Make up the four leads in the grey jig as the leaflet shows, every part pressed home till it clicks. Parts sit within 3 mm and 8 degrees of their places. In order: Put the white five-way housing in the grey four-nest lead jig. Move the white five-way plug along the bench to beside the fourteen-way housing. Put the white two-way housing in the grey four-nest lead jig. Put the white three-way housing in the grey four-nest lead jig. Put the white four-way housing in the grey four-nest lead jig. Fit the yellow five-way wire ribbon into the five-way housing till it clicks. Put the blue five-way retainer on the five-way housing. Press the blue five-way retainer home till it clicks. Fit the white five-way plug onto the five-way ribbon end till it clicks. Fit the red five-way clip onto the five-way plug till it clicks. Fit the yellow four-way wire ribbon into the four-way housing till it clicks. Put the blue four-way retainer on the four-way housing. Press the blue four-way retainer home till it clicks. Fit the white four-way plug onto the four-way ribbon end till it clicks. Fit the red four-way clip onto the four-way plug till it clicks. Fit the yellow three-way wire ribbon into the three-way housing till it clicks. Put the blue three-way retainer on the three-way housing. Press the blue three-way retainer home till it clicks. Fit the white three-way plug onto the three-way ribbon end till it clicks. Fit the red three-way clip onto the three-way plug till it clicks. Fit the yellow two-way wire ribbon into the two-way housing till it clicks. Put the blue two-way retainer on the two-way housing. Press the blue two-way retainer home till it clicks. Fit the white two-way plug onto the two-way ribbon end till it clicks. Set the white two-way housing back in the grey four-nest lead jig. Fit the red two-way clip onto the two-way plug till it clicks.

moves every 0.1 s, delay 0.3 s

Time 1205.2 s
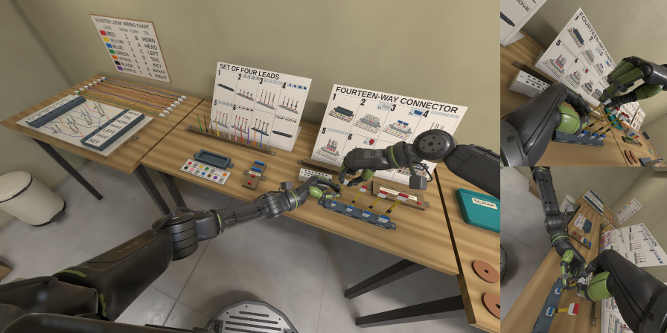C549 R570619342493600506411491544001t516535625i516557625m507545563r489543556l478542551e624563262 L569634343596505473473503404000t515461623i523448625m506448624r490457556l478458551e457608296 E506549

R498500499
R499501499
hold
hold
R499500499 Lt501493498m500503499
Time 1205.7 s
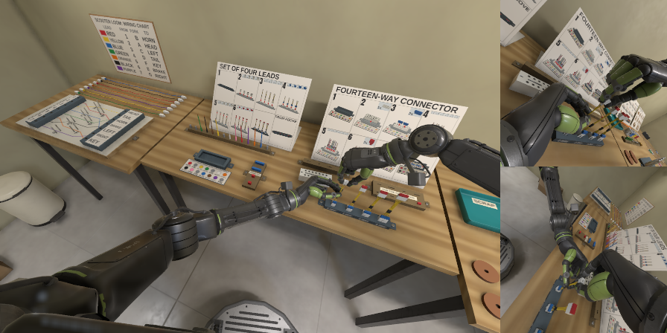C549 R570620342498600504408496540001t516535625i516557625m507545563r489543556l478542551e623563264 L569634343596505473473503404000t515461623i523448625m506448624r490457556l478458551e457608296 E506549

hold
hold
hold
hold
hold
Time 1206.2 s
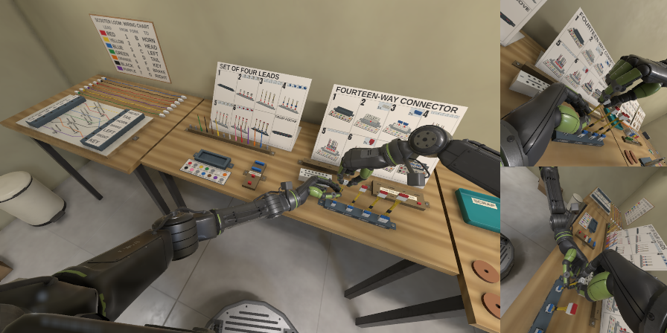C549 R570620342498600504408496540001t516535625i516557625m507545563r489543556l478542551e623563264 L569634343596505473473503404000t515460623i523448625m506447624r490457556l478458551e457608296 E506549

R499500498t500512496i502489496
hold
R499500498
hold
R499501499
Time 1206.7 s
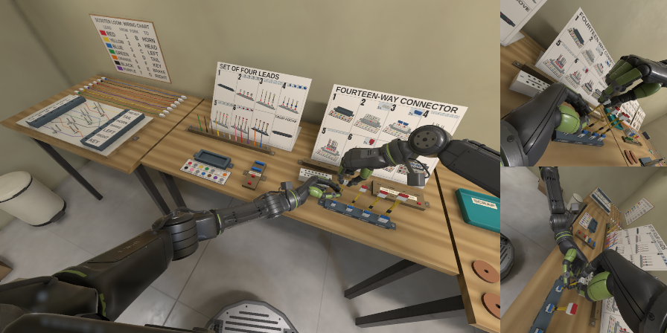C549 R570620342498600504408496540000t516535624i516557625m507545563r489543556l478542551e623563264 L569634343596505473473503404000t515460623i523448625m506447624r490457556l478458551e457608296 E506549

hold
R498501499
hold
hold
hold
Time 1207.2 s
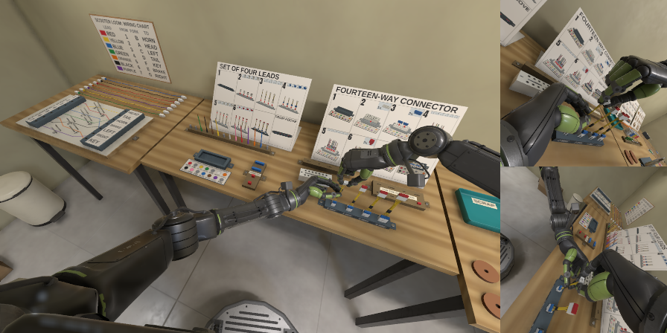C549 R570620342498600504408496540000t515536624i516557625m507545563r489543556l478542551e623563264 L569634343596505473473503404000t515460623i523448625m506447624r490457556l478458551e457608296 E506549

hold
hold
Rt503512496
hold
hold
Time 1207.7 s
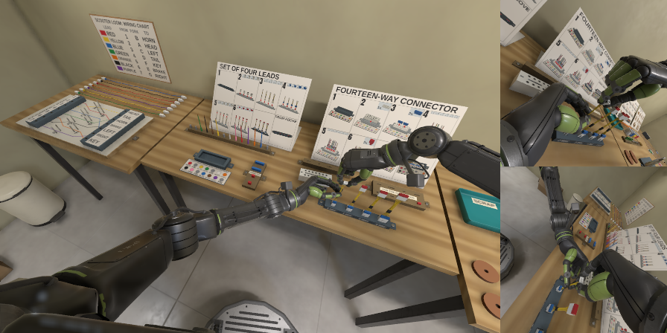C549 R570620342498600504408496540000t515536624i516557625m507545563r489543556l478542551e623563264 L569634343596505473473503404000t515460623i523448625m506447624r490457556l478458551e457608296 E506549

R499499498t502511497i501490497
R499498498t502510497i501491497
R499496499t502509497i501492497
R499496499t502508498
Rt501508498
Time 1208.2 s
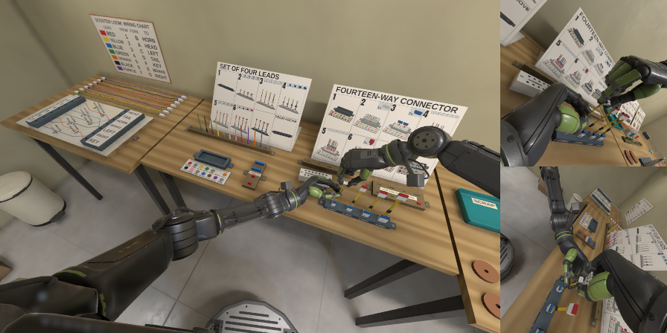C549 R570620342498600504408496540000t516536624i516557625m507545563r489543556l478542551e623563264 L569634343596505473473503404000t515460623i523448625m506447624r490457556l478458551e457608296 E506549

R499497499i501492498
Ri501493498m500500501
Rl500500501
hold
Rr500500501
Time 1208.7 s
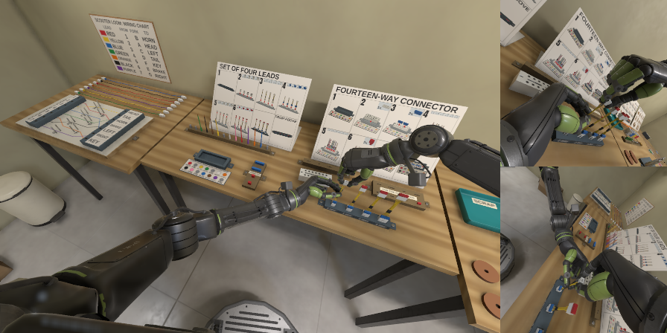C549 R570619342498600504408496540001t516535625i516557625m507545563r489543556l478542551e623563264 L569634343596505473473503404000t515460623i523448625m506447624r490457556l478458551e457608296 E506549

Li500502499
hold
hold
hold
Rt500506498i501493498m500499501
R499498500i501494498m500499502r500499501l501499501
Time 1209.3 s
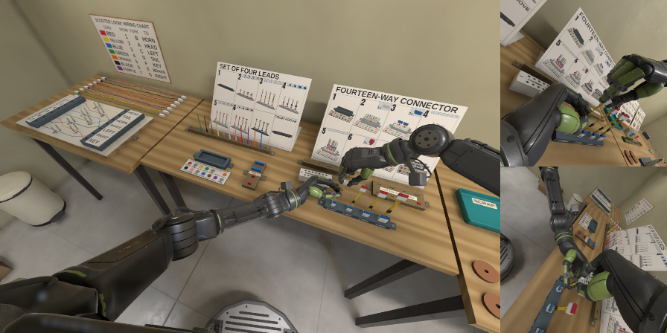C549 R570619342498600504408496540001t516536625i516558626m507545564r490543557l478542552e623563264 L569634343596505473473503404000t515460623i524447625m506447624r490457556l478458551e457608296 E506549

R499498501t500505498
R499498502t500505499i501495499m499500502r500499502l501499502
Rm499500502
Rt500505499
R499500499m500500502r500500501l500500501
hold
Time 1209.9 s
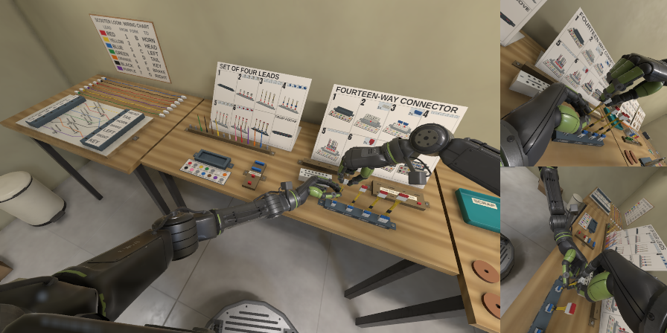C549 R570619343498600504408496540001t516535624i516558626m506544566r490542559l479540554e623563265 L569634343596505473473503404000t515460623i524447625m506447624r490457556l478458551e457608296 E506549

R499500499t500504499r500500501
R499500499
R499500499i500496498
Rm500500501l501500501
hold
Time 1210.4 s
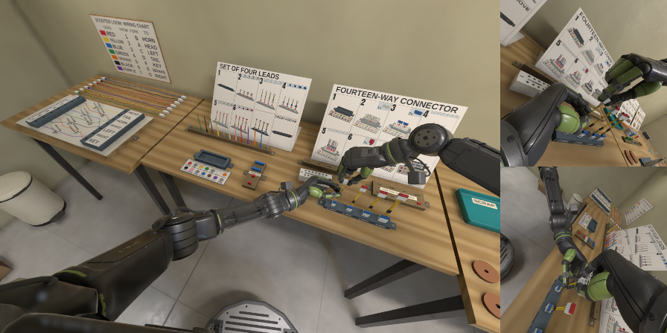C549 R570619343498600504408496540001t516535625i516558626m506544568r490542560l478540555e623563265 L569634343596505473473503404000t515460623i524447625m506447624r490457556l478458551e457608296 E506549

hold
hold
R499499499
hold
hold
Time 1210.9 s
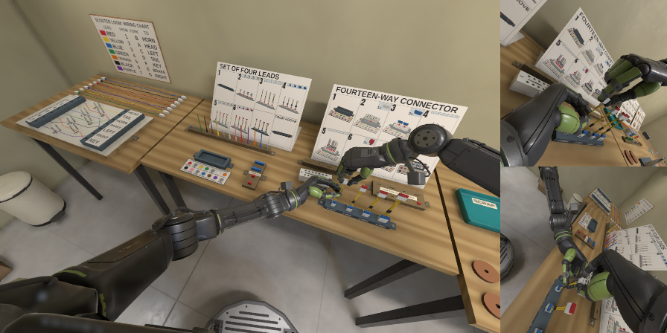C549 R570620343498600504408496540001t515535625i516558625m506544569r490542561l479540556e623563265 L569634343596505473473503404000t515460623i524447625m506447624r490457556l478458551e457608296 E506549

hold
hold
hold
hold
hold
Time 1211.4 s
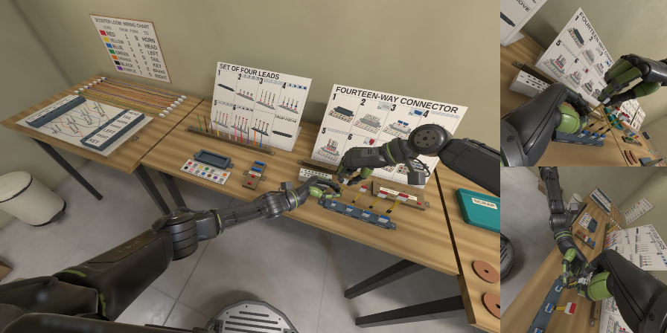C549 R570620343498600504408496540001t515535625i516558625m506544569r490542561l479540556e623563265 L569634343596505473473503404000t515460623i524447625m506447624r490457556l478458551e457608296 E506549

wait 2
R499498499t501509497i501492498m500500499l500500499
R499497499t501510497m500500497r500500498l500501498
R499497498i501491497r500501497
Rm500500497l500501498
R498499498m500500497r500501497l500501498
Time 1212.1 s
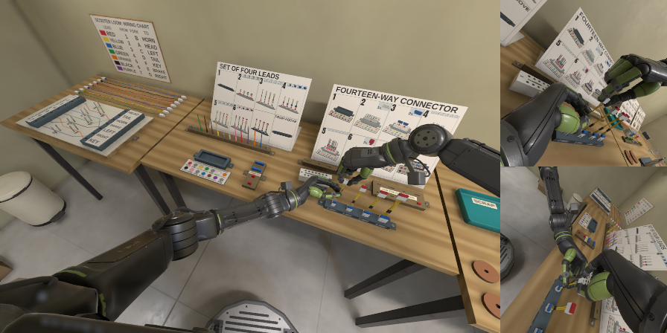C549 R570619343498600504408496540000t516536624i516558626m506544569r490542561l478540555e623563265 L569634343596505473473503404000t515460623i524447625m506447624r490457556l478458551e457608296 E506549

hold
hold
Rm500501498l500500499
hold
hold
